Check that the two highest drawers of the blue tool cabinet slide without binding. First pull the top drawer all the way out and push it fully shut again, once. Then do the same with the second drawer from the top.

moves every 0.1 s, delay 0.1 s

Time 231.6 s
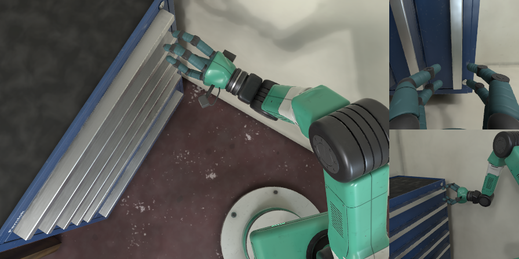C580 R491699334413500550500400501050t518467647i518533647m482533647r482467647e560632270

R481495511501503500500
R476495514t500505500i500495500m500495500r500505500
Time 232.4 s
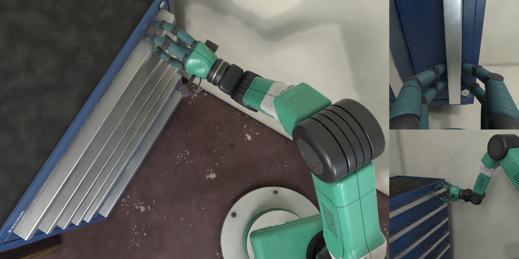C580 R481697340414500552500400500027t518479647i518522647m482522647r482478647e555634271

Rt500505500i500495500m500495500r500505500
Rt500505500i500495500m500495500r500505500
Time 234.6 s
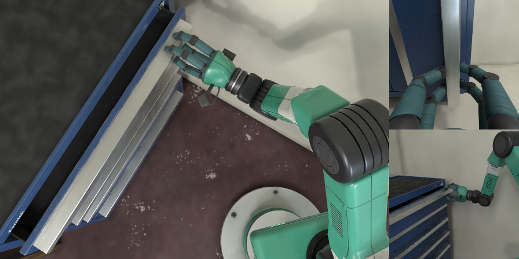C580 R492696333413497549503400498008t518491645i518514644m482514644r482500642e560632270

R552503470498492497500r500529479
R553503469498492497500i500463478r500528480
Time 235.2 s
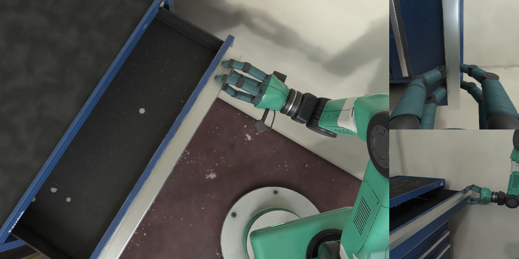C580 R523696314407497537503400498009t519490646i518515645m482515644r482501641e583626269

R552502469498489497500t500527483i500462476r500525483
R552502469498489497500
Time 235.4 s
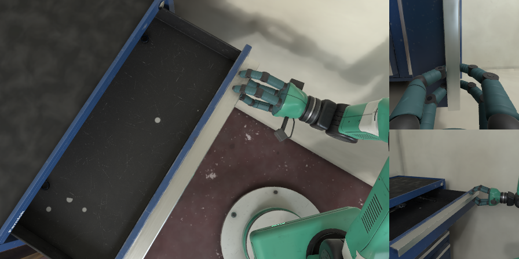C580 R530696310406497534503400499010t519489646i518515646m482515644r482501641e587625269

R551503470499489497500m500464480r500524485
R548502471499489497500
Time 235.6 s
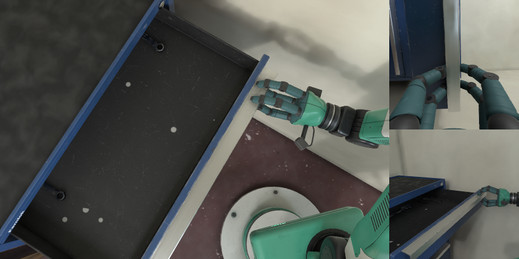C580 R542696303404497529503400499010t519489646i518515646m482515644r482502640e599625266

R542502475499489497500i500461475r500523487
R534502479498490497500
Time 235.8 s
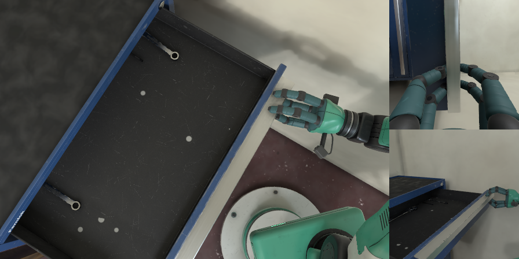C580 R551696298403497525503400499010t519489646i518515646m482515644r482502640e606625265

R527502483499492497500
R521502487499493497500
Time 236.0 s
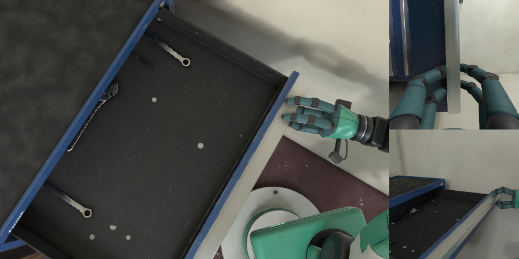C580 R555696295403497522503400499010t519489646i518515646m482515644r482502640e608625264

R517502489499493497500
R513502492t500528482i500461474r500522487
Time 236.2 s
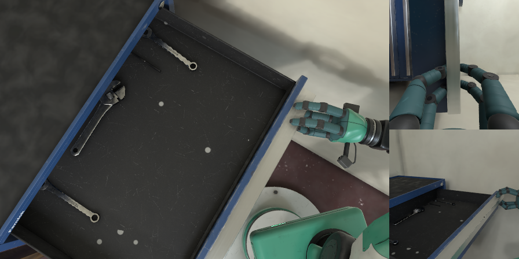C580 R559696293402497521503400499010t519489646i518515646m482515644r482502641e611625262

R509502494
R508502494t500528483i500462476m500463479r500527481
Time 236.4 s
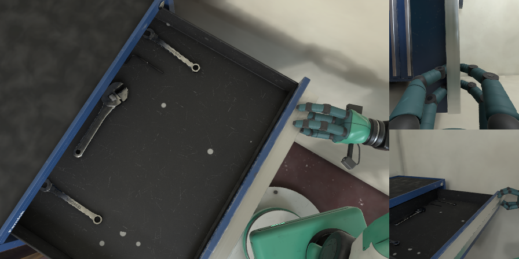C580 R560696292402498520502400499011t518488646i518516646m482515644r482502641e613625262

hold
hold
R498502500499497498500
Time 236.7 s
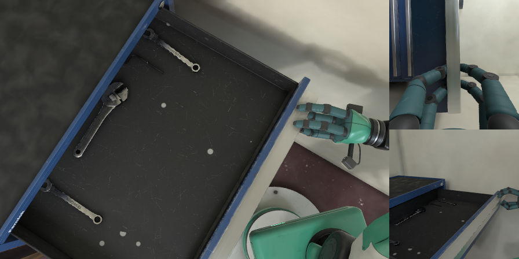C580 R560696292402498520502400499012t518488646i518516646m482515644r482502641e613625262

R487502507499498498500
R472502516499500498500
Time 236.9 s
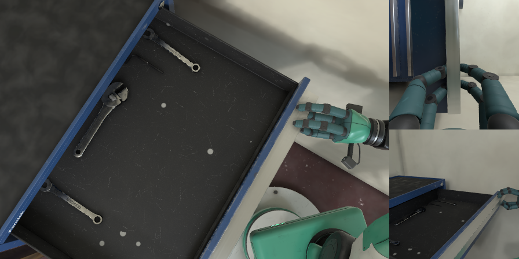C580 R559696293402497520503400499011t518489646i518515646m482515644r482502641e612625262

R457502524499502497500
R449502530498504497500
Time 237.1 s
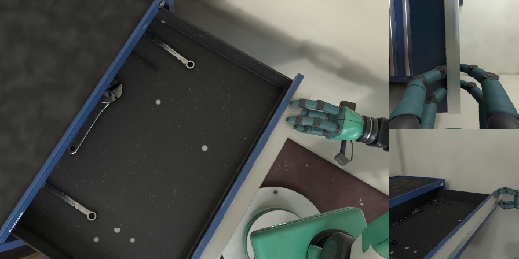C580 R552696297403497523502400499010t518489646i518515646m482515644r482502641e606625264

R446502531498505497500
R443502533499506498500
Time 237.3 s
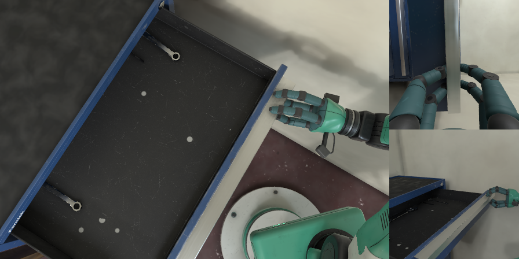C580 R545696301403498526502400499010t518489646i518515645m482515644r482502641e603625265

R442502534499507498500r500527480
R443502533499507498500
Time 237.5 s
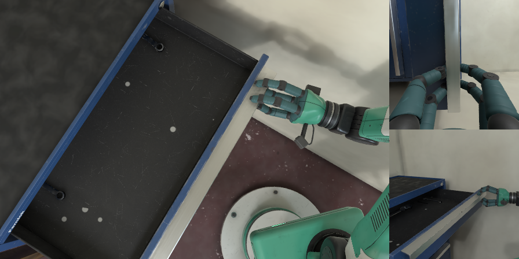C580 R534696307405497530502400499009t518490646i518515645m482515644r482502641e595625267

R443502533498508497500t500526484i500463478m500463478r500528478
R443502533498508497500
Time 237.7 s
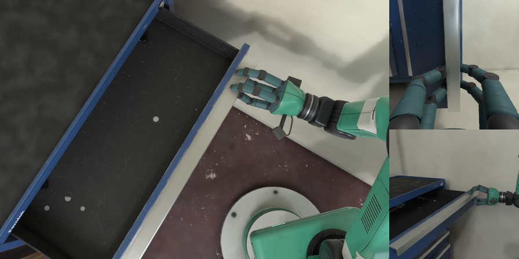C580 R521696315407497536502400499008t518490645i518515644m482515644r482502641e582626269

R443502534498508497500
R443502534499509498500
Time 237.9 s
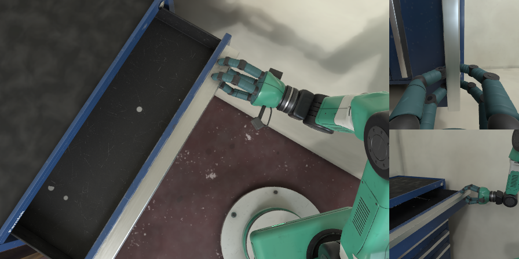C580 R514696320408498539502400499007t518491644i518515644m482515644r482501641e578626269

R443502533499509498500t501524486i500464480m500463478r500529477
R447503531498509498500
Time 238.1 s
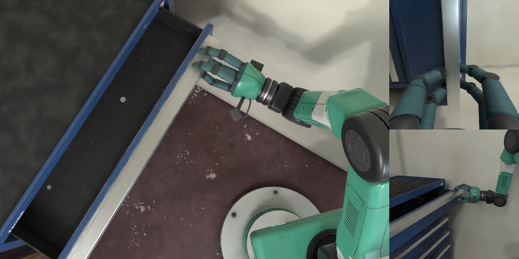C580 R500696328411497545502400499006t518492644i518514643m482514644r482501642e567629270

R452503529498508497500t501522488i500465482r500531476
R459503525498506497500
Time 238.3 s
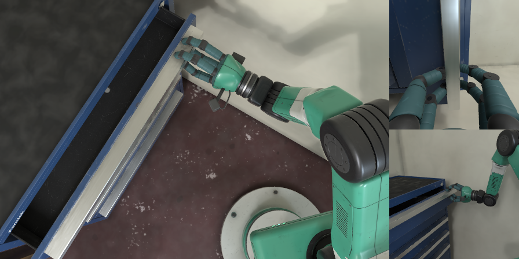C580 R491696333413497549503400499004t519493643i518514644m482514644r482501642e561631270

R465503521t500520489m500462477r500531475
R473503516
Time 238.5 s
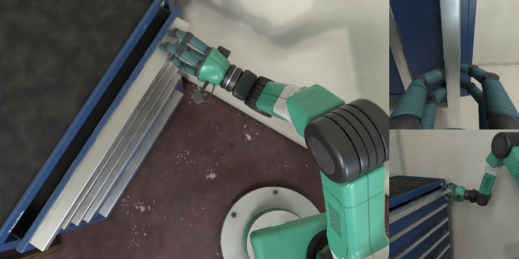C580 R486696337413497550502400499004t519494643i518514644m482514644r482501642e559632270

R479503513
R484503510
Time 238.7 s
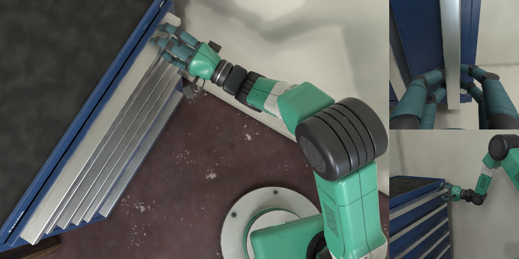C580 R480696340414497550502400499004t518494643i518514644m482514645r482501642e555635272

R489503507i500465481m500462475r500532473
R495502503
